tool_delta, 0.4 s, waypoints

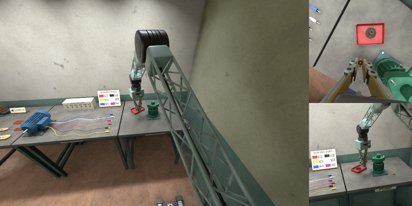R -166 682 837, 0 100 1, 86 0 52, 16. Camera 803, 0 58 81, 100 0 0

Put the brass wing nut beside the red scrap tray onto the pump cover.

R494534421500499492484
